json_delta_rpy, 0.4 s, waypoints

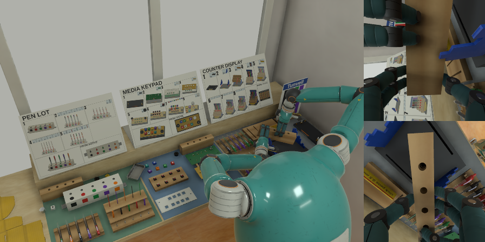R 446 -367 126, 11 7 -99, -76 65 -4, 28, tips 0 -23 146, 12 22 147, -12 22 147. L 489 -305 109, 75 -65 -7, 3 14 -99, 49, tips 0 33 145, 12 -33 146, -12 -33 146. Base. Camera -497 682 1259, 69 -36 -63, -46 -89 0

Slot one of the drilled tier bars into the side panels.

{"right": {"position": {"x": 0.0, "y": 0.1, "z": 0.0}, "rotation": {"roll": -0.1, "pitch": 0.3, "yaw": 0.8}, "grip": 0.09, "thumb": {"thumb_x": 0.0, "thumb_y": 25.0, "thumb_z": -11.0}, "index": {"index_x": 0.0, "index_y": -18.3, "index_z": -7.3}, "middle": {"middle_x": 0.0, "middle_y": -20.0, "middle_z": -7.0}}, "left": {"position": {"x": -0.5, "y": -0.1, "z": -0.4}, "rotation": {"roll": -0.1, "pitch": 0.1, "yaw": -0.1}, "grip": 0.50, "thumb": {"thumb_x": 0.0, "thumb_y": 9.3, "thumb_z": 0.2}, "index": {"index_x": 0.0, "index_y": -8.4, "index_z": 0.1}, "middle": {"middle_x": 0.0, "middle_y": -8.4, "middle_z": 0.0}}, "base": {"forward": 0.0, "left": -0.4, "turn_left": 0.0}}
